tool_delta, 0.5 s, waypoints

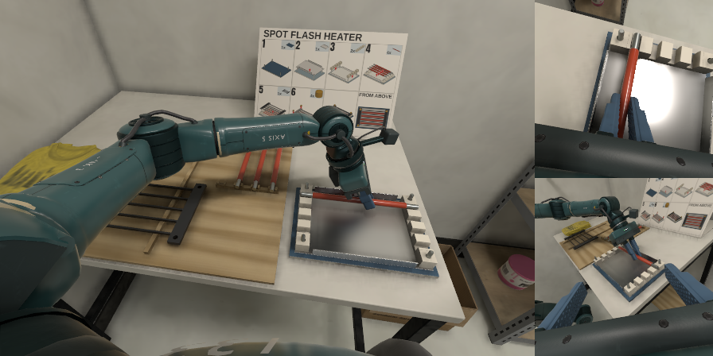R 395 274 179, -70 31 65, 68 0 73, 110. L 222 430 390, 52 85 -8, -15 0 -99, 13. Base. Camera 470, 0 68 73, 100 0 0

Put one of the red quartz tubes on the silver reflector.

R500500500 L494500510500500500496
